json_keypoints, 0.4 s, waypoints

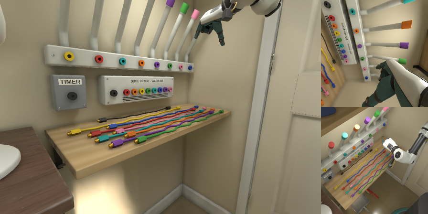R 403 -459 1129, -2 -77 -63, 91 -28 30, 72, tips 15 -12 123, 15 106 124, 6 44 75, -10 40 66, -22 39 60. Base. Camera 422 250 979, 24 -95 -20, -97 -25 3
{"arm": {"points": [405.8, -366.1, 1204.8, 361.1, -446.2, 1114.9, 444.9, -471.6, 1142.8], "thumb": [15.1, -12.3, 123.0], "index": [15.5, 105.5, 123.8], "middle": [5.9, 43.8, 74.7], "ring": [-10.2, 40.2, 66.4], "little": [-21.7, 39.0, 60.1]}, "base": [0.0, 0.0, 0.000]}

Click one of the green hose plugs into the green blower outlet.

{"arm": {"points": [386.2, -382.5, 1206.4, 330.1, -457.7, 1118.6, 401.8, -500.0, 1156.9], "thumb": [14.9, -12.0, 123.1], "index": [15.7, 105.6, 124.2], "middle": [5.8, 43.1, 75.3], "ring": [-10.2, 40.4, 66.7], "little": [-21.4, 39.1, 60.1]}, "base": [0.1, -0.1, 0.000]}
